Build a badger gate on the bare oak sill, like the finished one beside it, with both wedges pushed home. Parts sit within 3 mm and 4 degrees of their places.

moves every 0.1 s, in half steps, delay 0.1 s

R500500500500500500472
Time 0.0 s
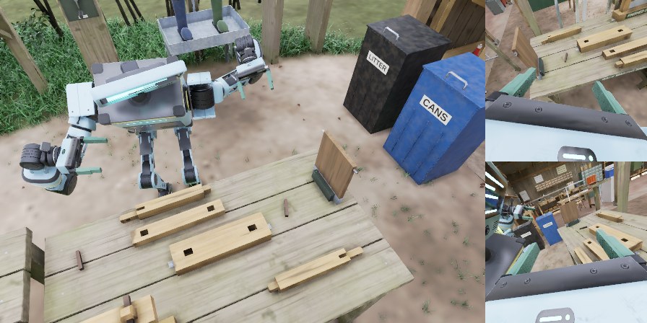C552 R376694408599507509508510401110e300761428 L506696488522549416407537498110e502732578

R506512498499498503500
R515530493499496509500
R525558487497492516500
R536584482493488523500
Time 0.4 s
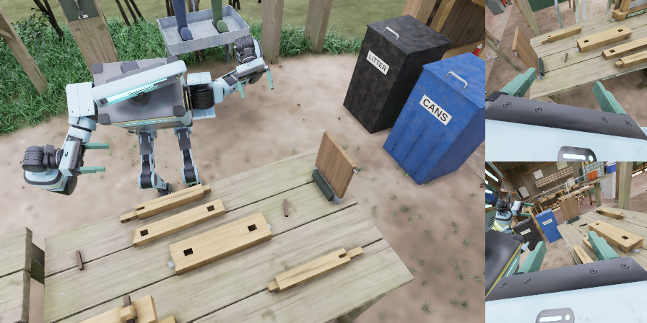C552 R378698407599512511510510401082e301761428 L506696488522549416407537498110e502732578

R543604477491484528500
R546614474489482531500
R546620472487482532500e526504496
R546620472485480530500e532504494
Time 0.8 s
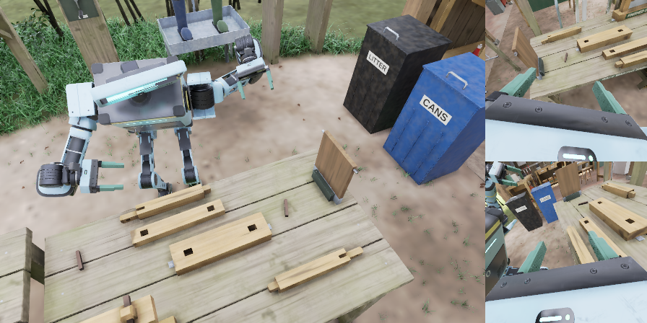C552 R388724401591536522522505403082e305763428 L506696488522549416407537498110e502731578

R542612475484480528500e530502494
R538604481485482524500
R530582488487486519500
R521558493492490513500
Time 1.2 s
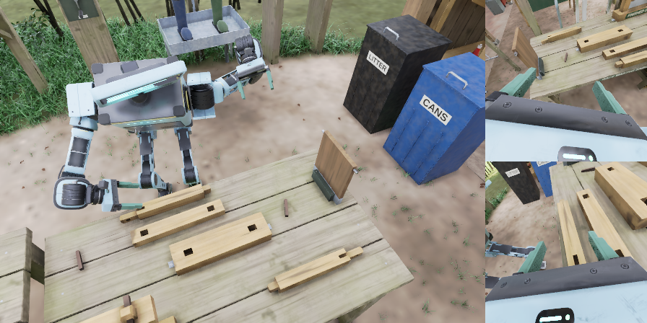C552 R396746397579554529535500406082e311764427 L506696488522549416407537498110e503731578

R512530498494494508500
R504512501
hold
hold
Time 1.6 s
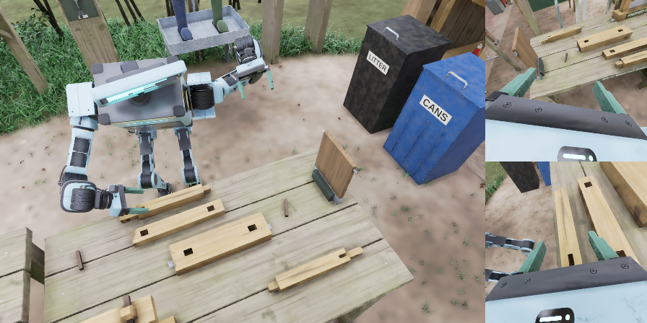C552 R398750397576557530537499407082e312763427 L506696488522549416407537498110e502732578

R500502500
R505514503
R512528504
R520540508
R522546509501500502500
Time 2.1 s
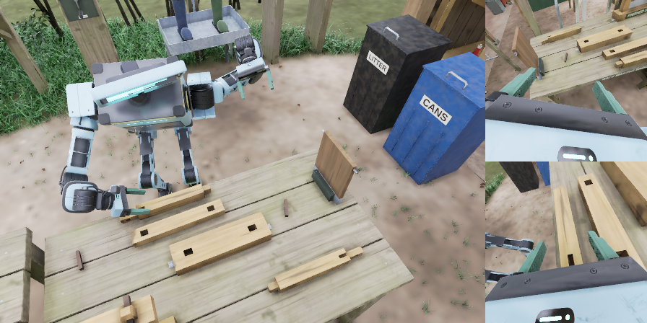C552 R399753397576557530537499407082e312765428 L506696488522549416407537498110e502732578

R520542508
R516534505
R512524504
R510520505
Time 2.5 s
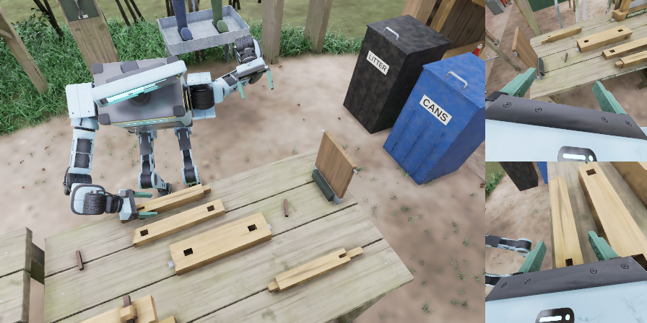C552 R403762399576558530537500407082e314769430 L506696488522549416407537498110e502732578

R508518504
R507516502
R504510501
hold
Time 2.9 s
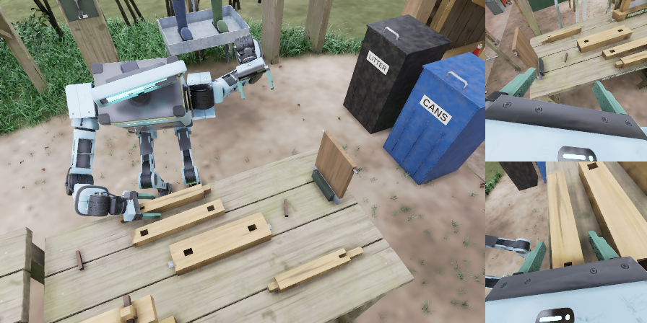C552 R405766400576558530537500407082e314771431 L506696488522549416407537498110e502732578

hold
R500500500500500500460
R500500500500500500460
R500500500500500500460
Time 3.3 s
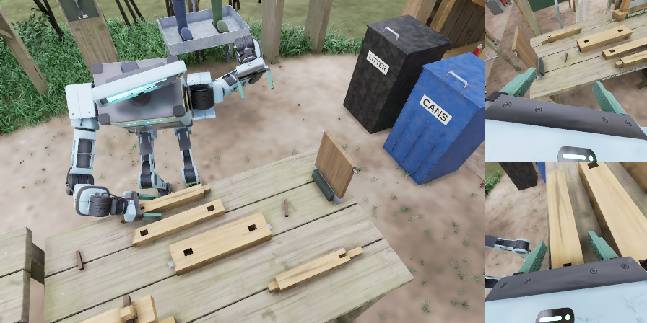C552 R405767400576558530537500407066e314771431 L506696488522549416407537498110e502732578

R500500500500500500460
R500500500500500500460
R500500500500500500490
R500496500500500500490
R500484500500500500490
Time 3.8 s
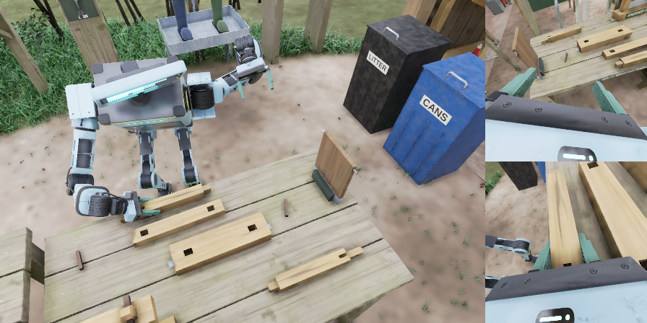C552 R405767400576558530537500407045e314771431 L506696488522549416407537498110e502732578

R500468500
R500446500
R500434500501500496500e513476483
R500438500
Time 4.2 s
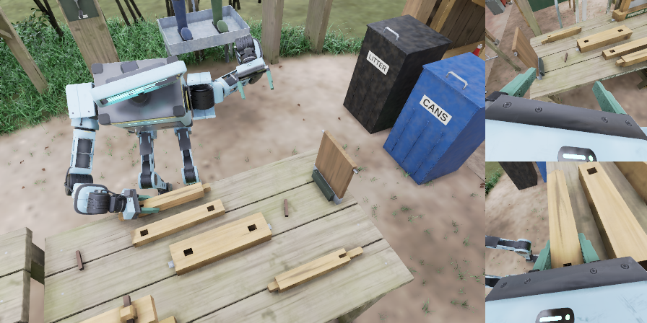C552 R405761400575559530537500407045e315768429 L506696488522549416407537498110e502732578

R501454502
R500472500
hold
hold
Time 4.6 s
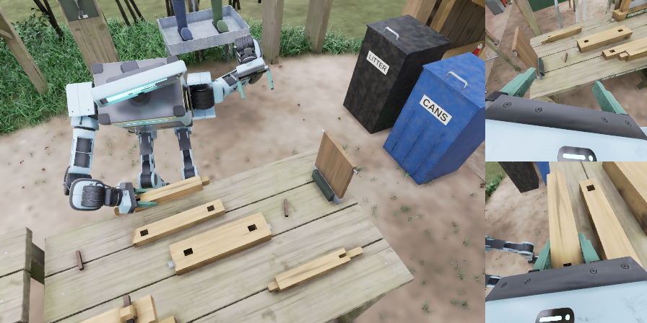C552 R405751400575558530537499407045e317764426 L506696488522549416407537498110e502732578

hold
R500496500 L500498500
R500486500e494484500 L501490502e491484511
R499474503e489466499 L499478503e484470520
R499464503e488454502 L499468504e484458522
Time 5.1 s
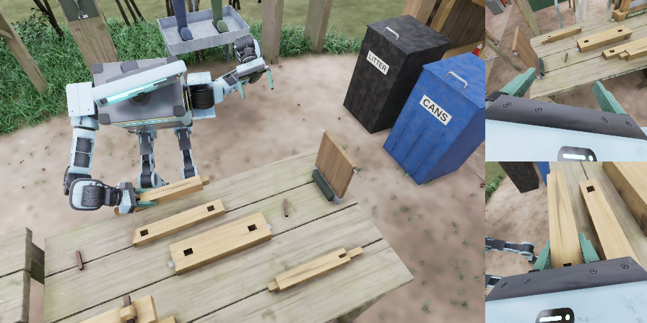C552 R405750400575558530537500407045e316763426 L507695487522549416407537498110e502730579

R501460502e491448503 L499462503e488450521
R500450500e492442503 L500452500e491442518
R498446501e494440502 L500448500e494440515
R500450500499500496500e495446504 L500452500498500501500e496448514
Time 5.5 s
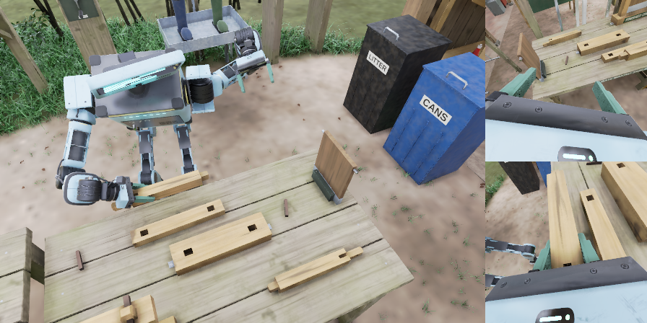C552 R405740400575558530537499407045e314748427 L506685488522549416407537498110e499716584

R500456500e497450505 L500460500e496454512
R500460500e497452505 L500462500e496454512
R500458500e499450504 L500458500e497452509
R500456500e499450504 L501458502e499450509
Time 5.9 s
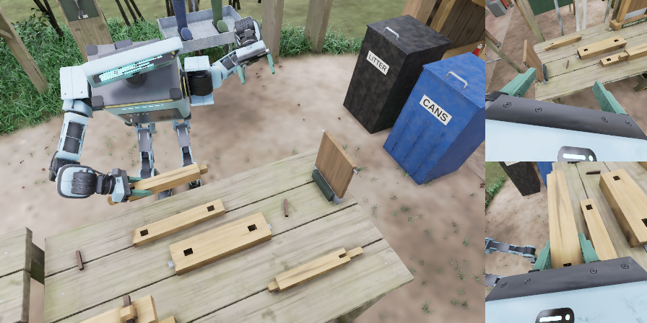C552 R405731400576558530537498407045e313740427 L506677488521549415407537497110e499708586

R500454500e499448504 L500456500e499450509
R498454501e499448503 L500456500499500498500e499448509
R498450501e499446503 L498452501e498446507
R499450498e501446502 L498452501e498446507
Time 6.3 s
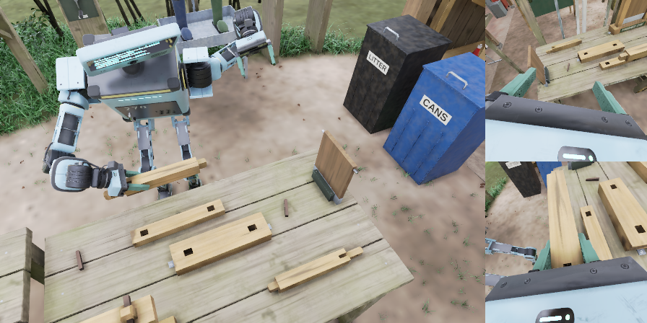C552 R405722400576558530537498407045e313729428 L506667488522549415407537497110e498697587

R499452498e501448502 L500454500e500448506
R500454500e499450503 L502456499e500450506
R501454502e499450503 L500456500e500448506
R500452500e501448502 L500454500e498448507
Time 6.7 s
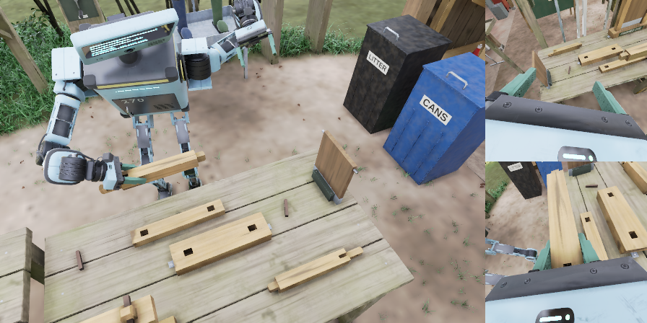C552 R405712400576558530537498407045e312717429 L506657488522548415407537497110e498685589

R498452501e501448502 L500454500e498448507
R498454501e499448503 L500456500e498450507
R500454500e499448504 L500456500e498448507
R500456500e499446504 L500458500e499448509
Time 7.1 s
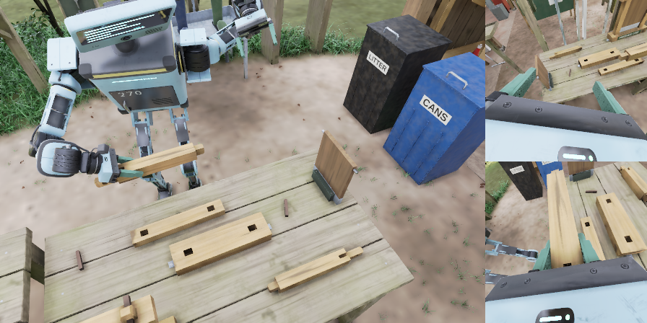C552 R405701400576558529537498407045e312703430 L506646488522548415407537497110e498671591

R501462502e500450506 L500464500e496450512
R500472500502500499500e501458508 L500474500e494456513
R500486500e500474506 L499484498e492468509
Re499490503 L499494498503500501500e496482506
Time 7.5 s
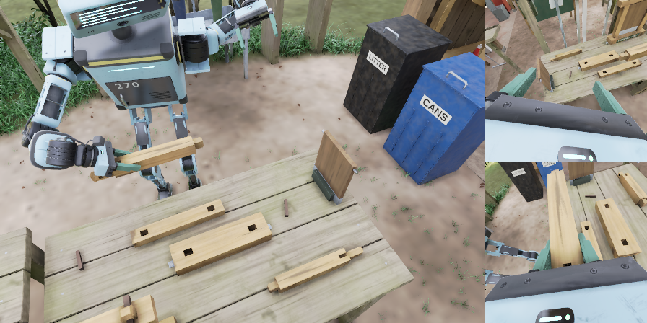C552 R405694400576558530537499407045e312694431 L506639488522548415407537497110e497662593

R498500501501500497500
L501498502500500500500
R500492500501500497500
hold
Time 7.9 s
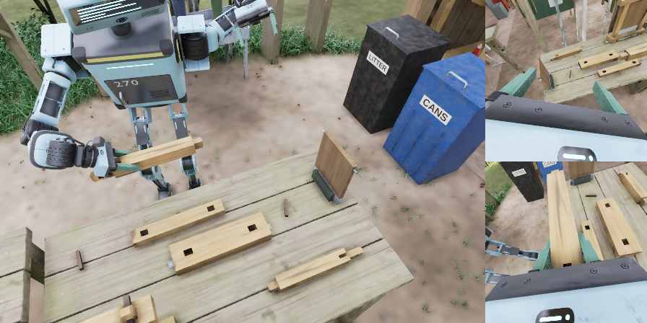C552 R405695400576558530538499407045e311694432 L506639487522550416407537498110e497661593

hold
B501502499
B502505498
B503509497
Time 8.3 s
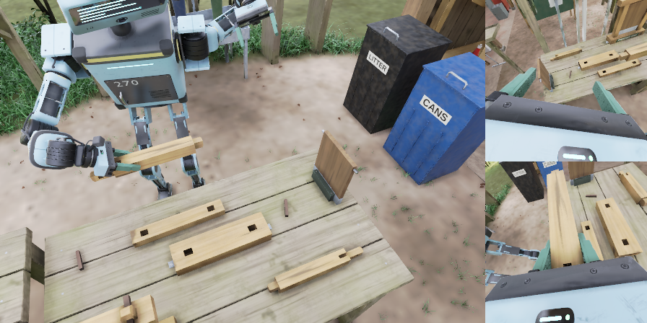C552 R405694400576558530537499407045e312694431 L506639487522549416407537498110e497661593

B505513496
B506516495
B508520493
B509523492
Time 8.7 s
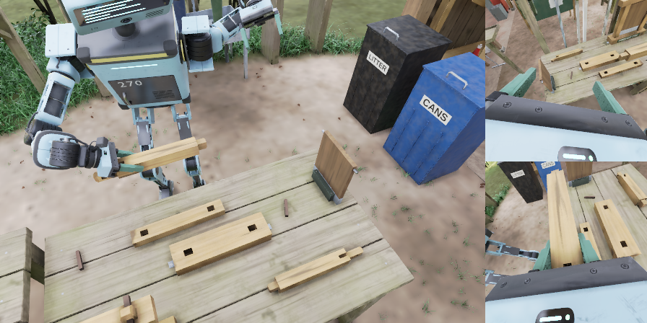C552 R410694398576558529536499407045e318694431 L512639484520549415407537499110e506661589

B510526491
B511528491
B512531490
B513533489
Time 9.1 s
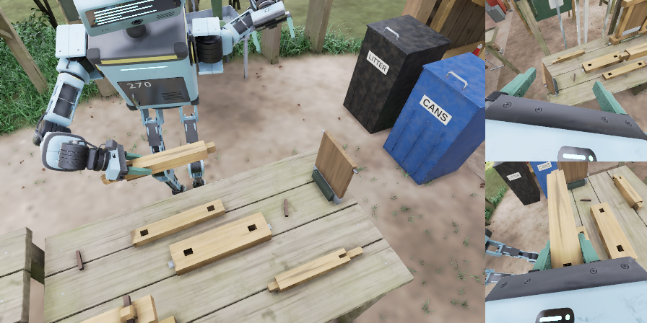C552 R417694395577558527534499406045e324694430 L521639479518549415407537501110e516661585

B513535488
B514536487
B515538487
B515539487
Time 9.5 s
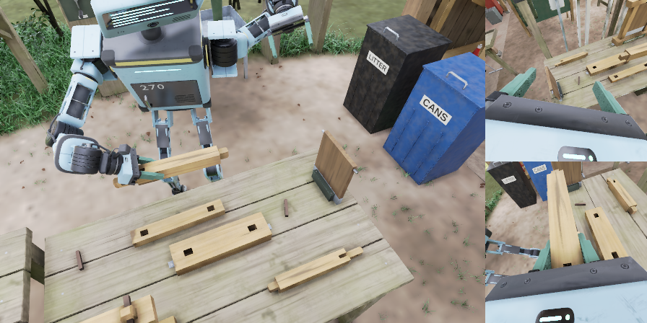C552 R427694390578558525531499405045e336694429 L535639470515549414407537505110e533661576

B515539487
B515539486
B515539486
B515538487
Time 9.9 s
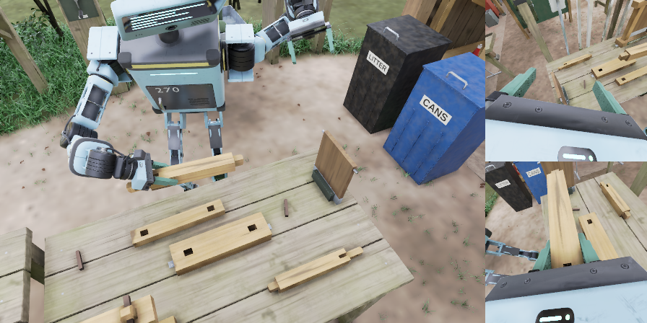C552 R439694384579558521527499404045e350694426 L550639460512549414407537508110e552661566

B515537488
B514536488
B513535488
B512533489
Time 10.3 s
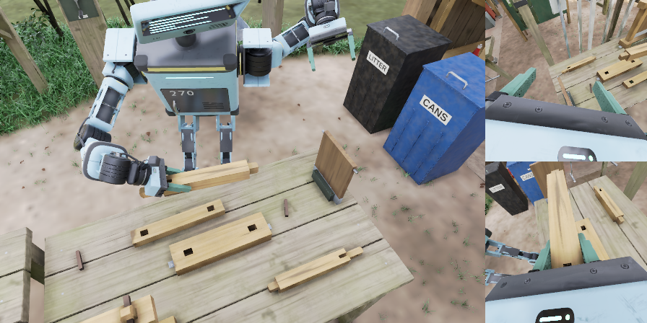C552 R450694378579558519523499403045e362694424 L564639450509549414408537512110e570661556

B512530490
B511527491
B510525491
B508522492
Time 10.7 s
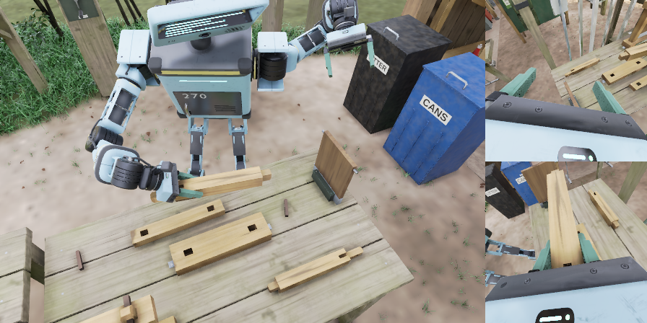C552 R460694372580558516520499402045e375694420 L576639440506549413408537515110e587661545

B507519494
B506515495
B504511496
B503508497
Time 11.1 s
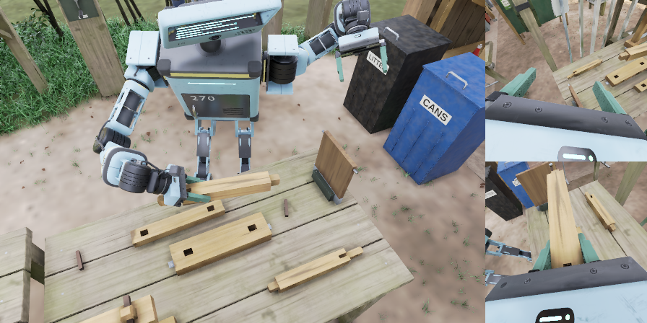C552 R465694369580558514518499402045e379694419 L582639435504549413409537517110e593661541

hold
hold
B500501500
B501502499
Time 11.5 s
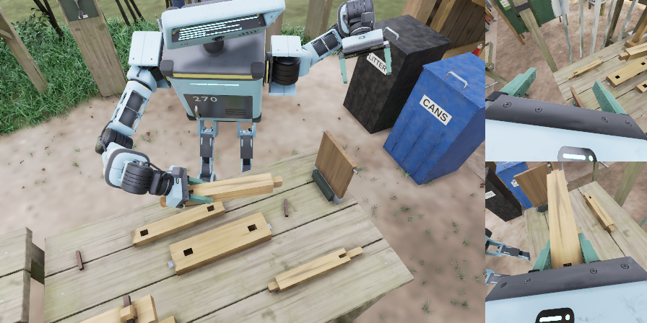C552 R466694368580558514518499402045e381694419 L583639433504549413409537517110e596661539

B501503499
B501504499
B502504499
B502505498
